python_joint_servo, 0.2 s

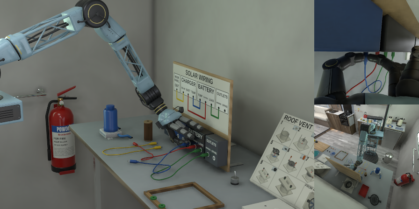R joints 4 62 -1 86 100 -36 -21, 872 -234 65, 28 -61 -74, -16 -79 59, 6, tips 0 -18 159, 30 122 159, 0 12 160, -30 117 164. Torso joints 660. Camera -490 -1793 780, 59 77 -25, 79 -61 0
arm.servo_j([0.078, 1.089, -0.016, 1.509, 1.754, -0.621, -0.370])
arm.gripper.move(0.006)
arm.move_thumb(0.000, -0.018, 0.159)
arm.move_index(0.030, 0.122, 0.159)
arm.move_middle(0.000, 0.012, 0.160)
arm.move_ring(-0.030, 0.117, 0.164)
torso.move(0.660)

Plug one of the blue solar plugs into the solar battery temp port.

arm.servo_j([0.079, 1.091, -0.017, 1.507, 1.754, -0.621, -0.370])
arm.gripper.move(0.008)
arm.move_thumb(0.000, -0.019, 0.159)
arm.move_index(0.030, 0.122, 0.160)
arm.move_middle(0.000, 0.013, 0.160)
